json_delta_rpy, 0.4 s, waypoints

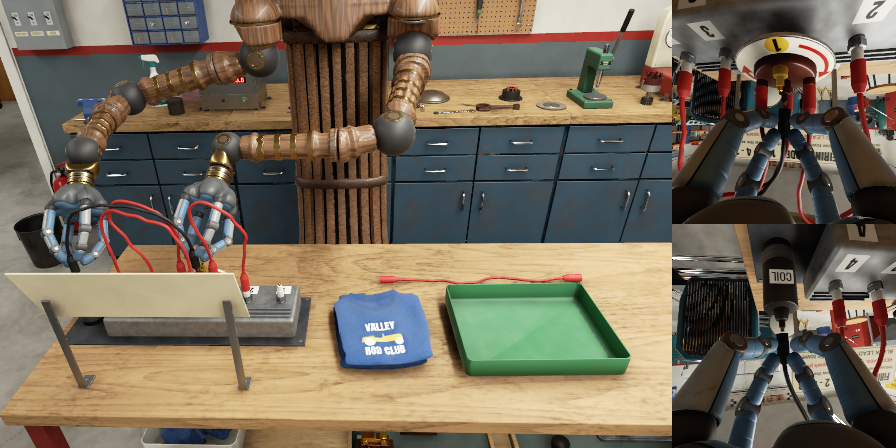R 778 -598 189, 81 13 -57, 33 71 62, 18, tips 0 -26 179, 25 0 179, 8 12 175, -15 -6 177. L 783 -311 204, 84 -16 -53, -25 75 -62, 18, tips 0 25 178, 25 0 179, 8 -12 175, -13 7 176. Base. Camera 1666 49 787, -86 -4 -51, -3 100 -3

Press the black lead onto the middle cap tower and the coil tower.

{"right": {"position": {"x": -0.7, "y": -0.6, "z": -13.3}, "rotation": {"roll": 0.0, "pitch": -0.1, "yaw": -0.2}, "grip": 0.02, "thumb": {"thumb_x": 0.0, "thumb_y": -0.1, "thumb_z": 0.1}, "index": {"index_x": 0.3, "index_y": 0.0, "index_z": 0.1}, "middle": {"middle_x": -9.3, "middle_y": -11.9, "middle_z": -7.1}, "ring": {"ring_x": 14.6, "ring_y": 8.8, "ring_z": -8.7}}, "left": {"position": {"x": -0.8, "y": 0.5, "z": -13.6}, "rotation": {"roll": -0.4, "pitch": 0.3, "yaw": 0.0}, "grip": 0.02, "thumb": {"thumb_x": 0.0, "thumb_y": 0.1, "thumb_z": 0.1}, "index": {"index_x": 0.3, "index_y": 0.0, "index_z": 0.1}, "middle": {"middle_x": -10.2, "middle_y": 13.1, "middle_z": -8.0}, "ring": {"ring_x": 14.0, "ring_y": -9.6, "ring_z": -8.2}}, "base": {"forward": 0.1, "left": -0.1, "turn_left": 0.0}}
